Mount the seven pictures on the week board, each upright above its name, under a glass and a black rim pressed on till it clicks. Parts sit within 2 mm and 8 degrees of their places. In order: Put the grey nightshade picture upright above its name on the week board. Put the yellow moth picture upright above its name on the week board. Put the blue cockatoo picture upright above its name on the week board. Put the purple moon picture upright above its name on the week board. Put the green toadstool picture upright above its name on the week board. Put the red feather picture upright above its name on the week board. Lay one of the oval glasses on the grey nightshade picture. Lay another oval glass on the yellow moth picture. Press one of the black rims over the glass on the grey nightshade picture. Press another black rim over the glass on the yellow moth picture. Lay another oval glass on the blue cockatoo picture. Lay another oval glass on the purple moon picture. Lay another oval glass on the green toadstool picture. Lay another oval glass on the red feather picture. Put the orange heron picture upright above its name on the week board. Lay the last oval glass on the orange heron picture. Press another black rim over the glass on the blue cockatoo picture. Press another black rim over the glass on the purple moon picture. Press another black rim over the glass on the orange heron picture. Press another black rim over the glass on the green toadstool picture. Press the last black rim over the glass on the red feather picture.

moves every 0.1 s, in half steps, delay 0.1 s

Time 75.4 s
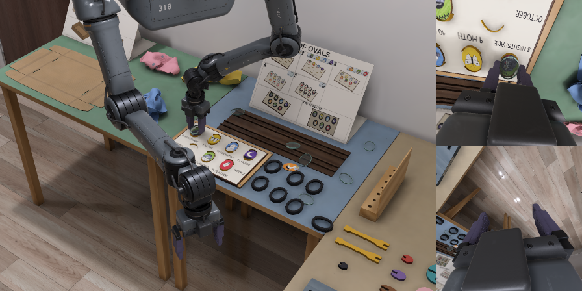C539 R489782490500600500410500457094e440731566 L479835677500600500417500556039e554733665

hold
hold
L501508502
L502514503501502502500
L501510502
hold
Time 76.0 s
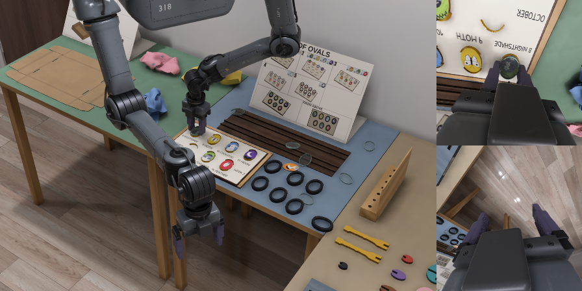C539 R489782490500600500410500457094e440731566 L480837678500600500417500556039e553733666

hold
hold
L500502500500500500510
hold
L500500500
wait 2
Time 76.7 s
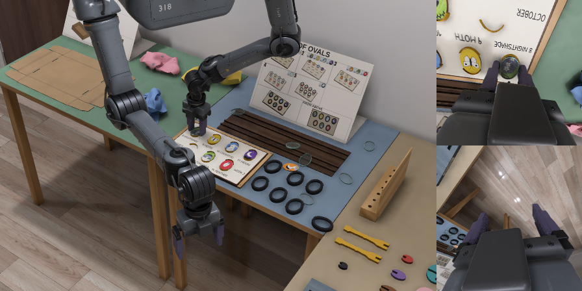C539 R489782490500600500410500457094e440731566 L480837678499600501418499557049e554733666

hold
L500492500
L500478500
L504470502500492500500
L511472509500480500500
